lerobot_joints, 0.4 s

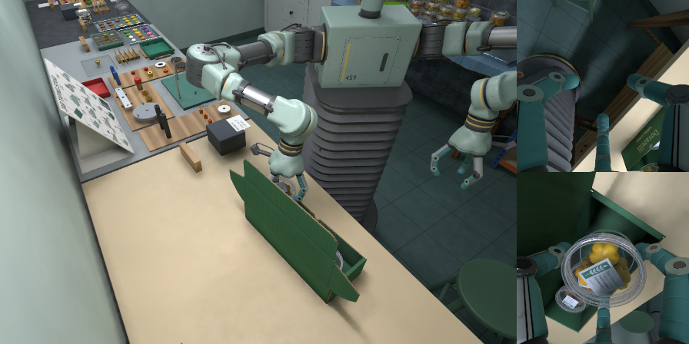R joints 106 51 -111 114 -125 99 85, 474 -297 138, 11 -15 -98, -59 78 -19, 83, tips 0 -52 147, 43 26 147, -39 25 146. L joints 118 43 -121 125 -112 76 65, 447 193 164, 19 -4 -98, 97 13 19, 70, tips 0 43 145, 37 -21 145, -37 -21 145. Torso joints 324. Base. Camera 1039 -350 805, -70 0 -72, 1 100 -2
{"right_j1.pos": 106.1, "right_j2.pos": 51.3, "right_j3.pos": -111.3, "right_j4.pos": 114.5, "right_j5.pos": -125.0, "right_j6.pos": 99.5, "right_j7.pos": 84.9, "right_grip.pos": 58, "right_thumb_x.pos": 0.0, "right_thumb_y.pos": -51.6, "right_thumb_z.pos": 146.6, "right_index_x.pos": 43.1, "right_index_y.pos": 26.4, "right_index_z.pos": 146.7, "right_middle_x.pos": -39.3, "right_middle_y.pos": 24.7, "right_middle_z.pos": 146.3, "left_j1.pos": 118.2, "left_j2.pos": 43.5, "left_j3.pos": -121.2, "left_j4.pos": 125.4, "left_j5.pos": -112.1, "left_j6.pos": 76.4, "left_j7.pos": 64.7, "left_grip.pos": 49, "left_thumb_x.pos": 0.0, "left_thumb_y.pos": 43.2, "left_thumb_z.pos": 145.4, "left_index_x.pos": 37.3, "left_index_y.pos": -21.3, "left_index_z.pos": 145.1, "left_middle_x.pos": -37.4, "left_middle_y.pos": -21.4, "left_middle_z.pos": 145.3, "t1.pos": 323.8, "forward.pos": 0.0, "left.pos": 0.0, "turn_left.pos": 0.0}

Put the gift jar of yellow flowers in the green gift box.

{"right_j1.pos": 105.5, "right_j2.pos": 49.9, "right_j3.pos": -110.9, "right_j4.pos": 112.8, "right_j5.pos": -124.9, "right_j6.pos": 99.0, "right_j7.pos": 84.8, "right_grip.pos": 48, "right_thumb_x.pos": 0.0, "right_thumb_y.pos": -44.6, "right_thumb_z.pos": 145.6, "right_index_x.pos": 26.1, "right_index_y.pos": 19.4, "right_index_z.pos": 143.7, "right_middle_x.pos": -24.8, "right_middle_y.pos": 19.2, "right_middle_z.pos": 143.3, "left_j1.pos": 118.2, "left_j2.pos": 43.5, "left_j3.pos": -121.2, "left_j4.pos": 125.4, "left_j5.pos": -112.1, "left_j6.pos": 76.4, "left_j7.pos": 64.7, "left_grip.pos": 49, "left_thumb_x.pos": 0.0, "left_thumb_y.pos": 43.2, "left_thumb_z.pos": 145.3, "left_index_x.pos": 37.4, "left_index_y.pos": -21.2, "left_index_z.pos": 145.1, "left_middle_x.pos": -37.5, "left_middle_y.pos": -21.3, "left_middle_z.pos": 145.2, "t1.pos": 323.9, "forward.pos": -0.1, "left.pos": -0.1, "turn_left.pos": 0.0}
